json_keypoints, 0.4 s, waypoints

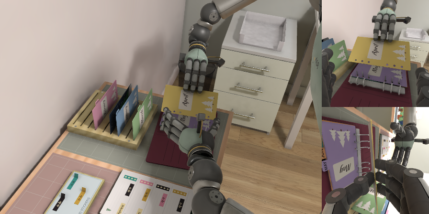R 405 -258 105, -7 93 -37, -9 37 93, 0, tips 0 -8 144, 23 6 146, 0 6 146, -23 5 146. L 387 -98 110, 26 -95 -16, -96 -25 -8, 126, tips 0 76 145, 23 -74 147, 0 -74 147, -23 -74 147. Base. Camera 352 633 747, 13 -76 -63, -98 -21 6
{"right": {"points": [413.7, -369.2, 149.7, 405.9, -261.8, 95.7, 404.2, -254.5, 114.2], "thumb": [0.0, -8.5, 143.9], "index": [23.0, 6.2, 145.6], "middle": [0.0, 5.5, 146.3], "ring": [-23.0, 5.2, 145.9]}, "left": {"points": [355.9, 16.1, 129.0, 316.6, -116.5, 104.5, 457.6, -79.9, 116.2], "thumb": [0.0, 75.7, 144.9], "index": [23.0, -74.1, 146.5], "middle": [0.0, -74.1, 146.5], "ring": [-23.0, -74.1, 146.5]}, "base": [0.0, 0.0, 0.000]}

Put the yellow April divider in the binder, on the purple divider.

{"right": {"points": [402.5, -373.1, 120.3, 400.3, -262.0, 73.8, 400.2, -255.9, 92.8], "thumb": [0.0, 3.7, 138.0], "index": [23.0, -1.8, 142.6], "middle": [0.0, -2.2, 142.6], "ring": [-23.0, -0.8, 143.8]}, "left": {"points": [356.0, 16.1, 128.8, 316.8, -116.6, 104.5, 457.7, -79.9, 116.1]}, "base": [0.0, -0.1, 0.000]}
